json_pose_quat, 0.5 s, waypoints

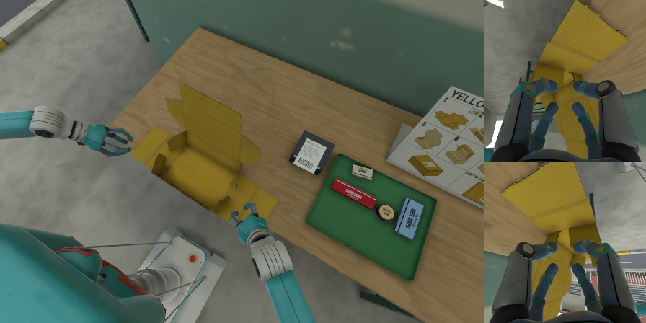R 429 -259 931, 36 53 -77, -37 84 41, 34, tips 0 -24 123, 24 0 123, 0 24 123, -24 0 123. L 440 211 930, 35 -53 -78, 40 83 -39, 35, tips 0 24 123, 24 0 123, 0 -24 123, -24 0 123. Base. Camera 337 -332 1632, 32 22 -92, 49 -87 -4
{"right": {"position": [0.429, -0.259, 0.931], "rotation": [0.230, -0.136, 0.930, 0.253], "gripper": 0.034, "thumb": [0.000, -0.024, 0.123], "index": [0.024, 0.000, 0.123], "middle": [0.000, 0.024, 0.123], "ring": [-0.024, 0.000, 0.123]}, "left": {"position": [0.440, 0.211, 0.930], "rotation": [0.226, 0.153, 0.930, -0.246], "gripper": 0.035, "thumb": [0.000, 0.024, 0.123], "index": [0.024, 0.000, 0.123], "middle": [0.000, -0.024, 0.123], "ring": [-0.024, 0.000, 0.123]}, "base": [0.000, 0.000, 0.000]}

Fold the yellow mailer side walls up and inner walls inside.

{"right": {"position": [0.383, -0.338, 0.872], "rotation": [0.412, -0.156, 0.789, 0.428], "index": [0.024, 0.000, 0.124], "ring": [-0.025, 0.000, 0.123]}, "left": {"position": [0.394, 0.292, 0.870], "rotation": [0.402, 0.173, 0.794, -0.422], "thumb": [0.000, 0.024, 0.122]}}
